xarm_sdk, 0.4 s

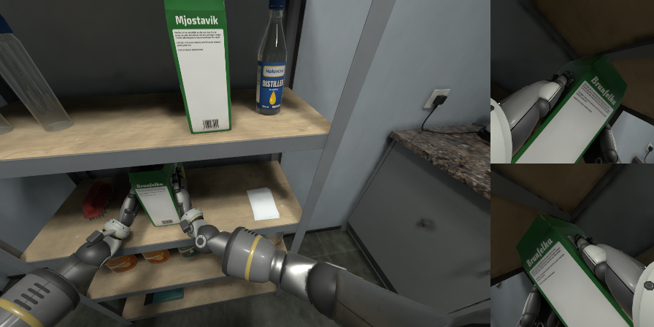R 611 185 938, 30 95 9, 90 -31 31, 29, tips 45 89 60, 21 126 74, 1 135 77, -17 127 75, -34 105 68. L 608 189 940, 28 -96 8, -91 -29 -30, 29, tips 46 -88 61, 21 -125 75, 1 -135 78, -17 -126 75, -35 -105 69. Camera 211 -13 1342, 77 -12 -62, -16 -99 0
right.set_servo_cartesian([610.8, 185.4, 937.8, 73.3, -70.9, 178.4])
right.set_gripper_position(306)
right.move_thumb(45.4, 88.5, 59.8)
right.move_index(20.7, 125.6, 74.0)
right.move_middle(1.1, 134.8, 77.2)
right.move_ring(-17.3, 126.8, 74.9)
right.move_little(-34.5, 105.5, 68.4)
left.set_servo_cartesian([607.7, 188.7, 940.2, -74.6, -71.7, -178.2])
left.set_gripper_position(307)
left.move_thumb(45.7, -88.3, 61.2)
left.move_index(20.8, -125.3, 74.5)
left.move_middle(0.8, -134.7, 77.6)
left.move_ring(-17.4, -126.4, 75.3)
left.move_little(-34.6, -105.1, 69.2)

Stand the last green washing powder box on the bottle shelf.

right.set_servo_cartesian([545.1, 216.8, 964.6, 76.1, -70.2, 183.1])
right.set_gripper_position(134)
right.move_thumb(45.8, 87.1, 62.3)
right.move_index(23.8, 112.6, 88.6)
right.move_middle(5.9, 122.5, 92.8)
right.move_ring(-13.7, 117.1, 86.6)
right.move_little(-33.9, 101.5, 73.4)
left.set_servo_cartesian([547.9, 183.7, 965.0, -76.1, -70.0, -176.6])
left.set_gripper_position(147)
left.move_thumb(46.4, -86.0, 64.3)
left.move_index(24.5, -114.5, 87.2)
left.move_middle(6.0, -121.7, 92.7)
left.move_ring(-13.2, -115.0, 88.7)
left.move_little(-32.8, -100.7, 73.6)
